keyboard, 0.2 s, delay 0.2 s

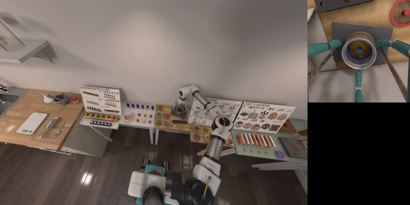R 274 944 559, 6 100 1, -66 3 75, 87, tips 0 -50 199, 43 25 200, -43 25 199. Base. Camera 1879, 0 82 57, 100 0 0

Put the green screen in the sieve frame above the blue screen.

> a9 r8 s19 q2 j1 z32 thumb 0 -2 0 index 1 1 0 middle -1 1 0
